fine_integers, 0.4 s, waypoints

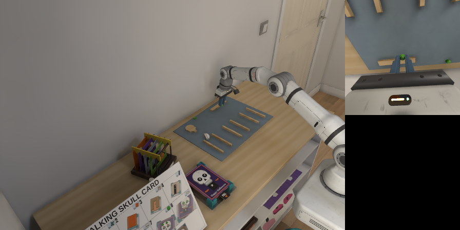R 811 -178 62, 14 -1 -99, 3 100 -1, 13. Base. Camera -33 1005 1049, 59 -54 -59, -70 -71 -5
81136,-17760,6175,432,30032,-111,1347,0,0,0

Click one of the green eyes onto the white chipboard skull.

76910,-9606,9155,432,30061,-110,0,-8,2,-1
